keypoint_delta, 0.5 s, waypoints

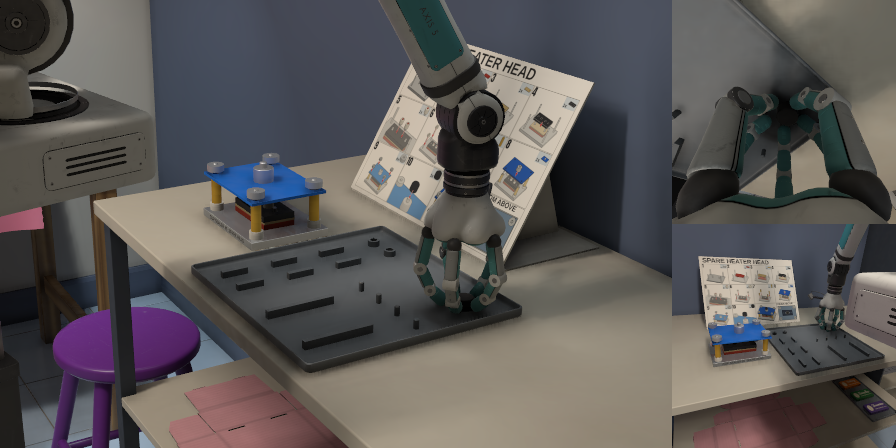R 172 624 1369, 0 100 0, 25 0 -97, 34, tips 0 -25 147, 24 -8 146, 15 20 147, -14 20 146, -24 -8 146. Base. Camera 645, 0 36 93, 100 -1 0

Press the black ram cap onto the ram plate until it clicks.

R500500500505499484497499514t500508500i491503501m495493500r505492501l509503501 B500500500
